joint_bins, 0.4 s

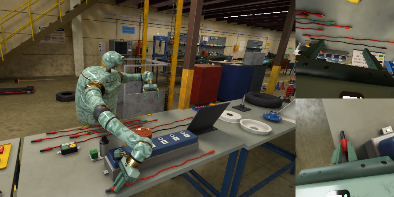R joints 97 60 -106 39 114 -115 -16, 433 -701 16, -47 -33 -82, -58 82 0, 16. L joints 95 56 -69 133 110 -83 40, 457 119 171, 28 -50 -82, 87 50 0, 110. Torso joints 213. Base. Camera 639 -1284 627, -15 94 -31, 98 17 6

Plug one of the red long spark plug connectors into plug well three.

136 133 129 138 130 116 136 0 128 128 128 128 128 128 128 255 128 128 128 128
